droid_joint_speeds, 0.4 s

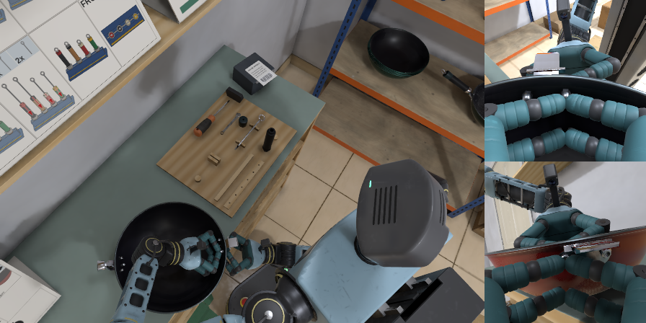R joints -26 -5 -42 89 136 -38 -58, 273 190 62, 50 81 31, 87 -47 -16, 0, tips 19 -7 109, 19 8 109, -19 6 111, -19 -7 112. L joints 85 79 -119 115 -43 63 159, 278 192 61, -37 -74 -56, -88 47 -2, 0, tips 19 7 109, 19 -7 108, -19 -6 108, -19 6 108. Torso joints 726. Base. Camera 105 348 1090, 32 -34 -88, -60 -80 9

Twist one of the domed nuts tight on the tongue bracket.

[0.00, 0.00, 0.00, 0.00, 0.00, 0.00, 0.00, 1.00, 0.000, 0.000, 0.000, 0.000, 0.000, 0.000, 0.000, 0.000, 0.000, 0.000, 0.000, 0.000, -0.23, 0.19, 0.20, 0.14, 0.13, -0.28, -1.92, 1.00, 0.000, -0.011, -0.004, 0.000, 0.008, -0.002, 0.000, 0.010, -0.003, 0.000, -0.011, -0.006, 0.000, 0.000, 0.000, 0.000]
